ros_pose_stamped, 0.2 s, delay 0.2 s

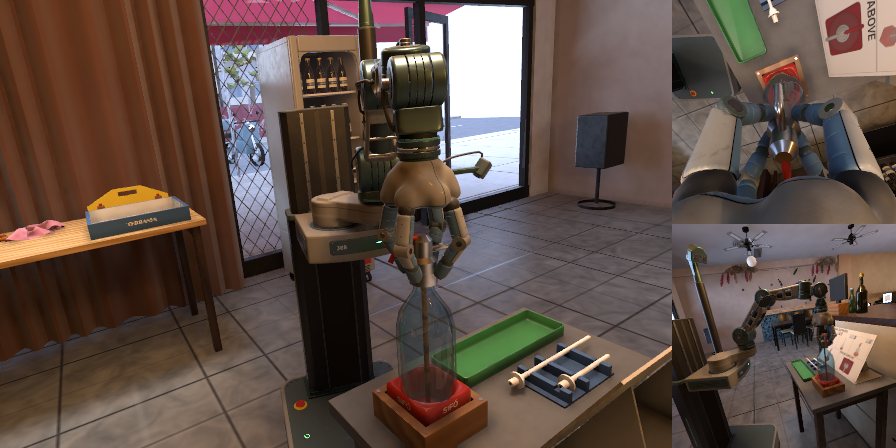R 662 6 280, 0 0 -100, 68 -73 0, 34, tips 0 -27 156, 27 0 158, 0 26 158, -27 0 158. Camera 1227 -228 523, -95 18 -27, 21 97 -9
pose: {position: {x: 0.6624, y: 0.0058, z: 0.2802}, orientation: {x: 0.931, y: 0.366, z: -0.001, w: 0.001}}
gripper: {position: 0.0345}
thumb: {thumb_x: 0.0000, thumb_y: -0.0273, thumb_z: 0.1561}
index: {index_x: 0.0267, index_y: 0.0000, index_z: 0.1583}
middle: {middle_x: 0.0000, middle_y: 0.0261, middle_z: 0.1577}
ring: {ring_x: -0.0266, ring_y: 0.0000, ring_z: 0.1580}

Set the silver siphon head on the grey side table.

pose: {position: {x: 0.6616, y: 0.0065, z: 0.2811}, orientation: {x: 0.690, y: 0.723, z: 0.001, w: -0.001}}
gripper: {position: 0.0197}
thumb: {thumb_x: 0.0000, thumb_y: -0.0085, thumb_z: 0.1471}
index: {index_x: -0.0093, index_y: 0.0000, index_z: 0.1376}
middle: {middle_x: 0.0000, middle_y: -0.0081, middle_z: 0.1380}
ring: {ring_x: 0.0087, ring_y: 0.0000, ring_z: 0.1383}
